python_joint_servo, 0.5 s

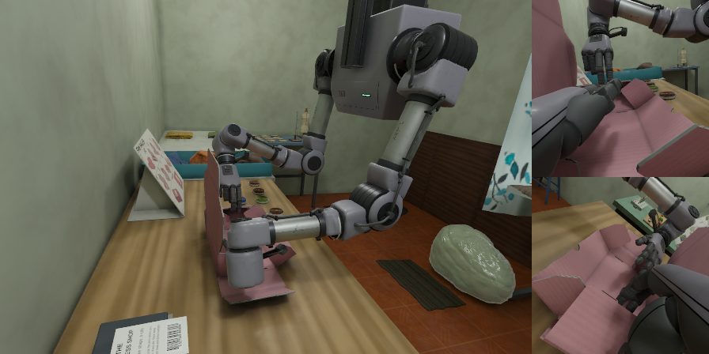R joints 6 -4 108 36 -110 -76, 400 -141 868, -1 2 -100, -1 100 2, 73, tips 15 3 125, 24 90 126, 5 90 126, -11 40 66, -27 38 59. L joints 12 2 76 69 -103 -63, 371 83 812, -47 -46 -76, -24 89 -38, 29, tips 55 -104 74, 30 -143 97, 5 -153 102, -20 -145 97, -44 -122 85. Torso joints 678. Base. Camera 564 726 1256, -29 -91 -31, -96 28 6
right.servo_j([0.105, -0.077, 1.882, 0.627, -1.920, -1.328])
right.gripper.move(0.073)
right.move_thumb(0.015, 0.003, 0.125)
right.move_index(0.024, 0.090, 0.126)
right.move_middle(0.005, 0.090, 0.126)
right.move_ring(-0.011, 0.040, 0.066)
right.move_little(-0.027, 0.038, 0.059)
left.servo_j([0.215, 0.035, 1.321, 1.203, -1.792, -1.098])
left.gripper.move(0.029)
left.move_thumb(0.055, -0.104, 0.074)
left.move_index(0.030, -0.143, 0.097)
left.move_middle(0.005, -0.153, 0.102)
left.move_ring(-0.020, -0.145, 0.097)
left.move_little(-0.044, -0.122, 0.085)
torso.move(0.678)
base.move(0.000, 0.000, 0.000)

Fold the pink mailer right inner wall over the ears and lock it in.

right.servo_j([0.111, 0.075, 1.904, 0.654, -1.941, -1.320])
right.move_thumb(0.016, 0.002, 0.125)
left.servo_j([0.244, 0.040, 1.228, 1.227, -1.806, -1.085])
left.gripper.move(0.030)
left.move_index(0.030, -0.144, 0.097)
left.move_ring(-0.020, -0.144, 0.098)
left.move_little(-0.045, -0.122, 0.085)
torso.move(0.677)
